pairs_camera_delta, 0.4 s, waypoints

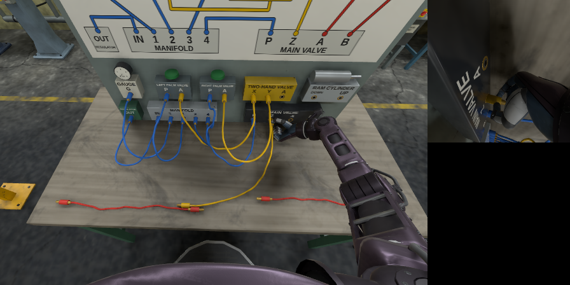R 222 -75 744, -80 -48 35, -5 63 77, 4, tips 13 27 91, 15 48 93, 5 38 53, -9 36 47, -18 35 43. Base. Head 2 56. Camera 1445, 0 -56 -83

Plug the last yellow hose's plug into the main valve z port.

position x=+2 y=+2 z=-1 rotation rx=-0.1 ry=+0.1 rz=+0.2 grip=+14 thumb thumb_x=+1 thumb_y=-9 thumb_z=+0 index index_x=-1 index_y=+13 index_z=-2 middle middle_x=+0 middle_y=-1 middle_z=+7 ring ring_x=+0 ring_y=-2 ring_z=+8 little little_x=+0 little_y=-1 little_z=+5 | base forward=+0 left=+0 turn_left=+0.0
